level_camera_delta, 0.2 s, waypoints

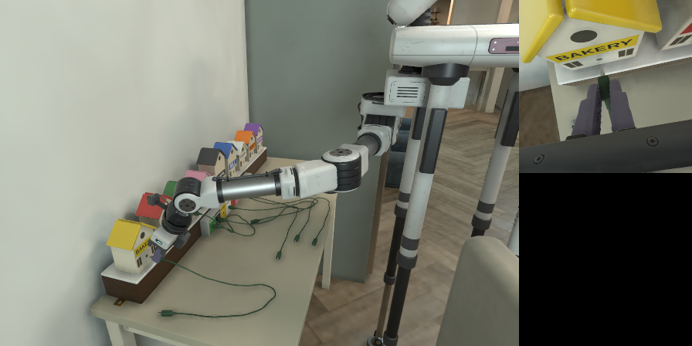R -277 528 694, -48 86 16, 32 0 95, 12. Base. Camera 642, -1 40 92, 100 3 0

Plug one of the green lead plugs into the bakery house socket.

R498500501500500500488
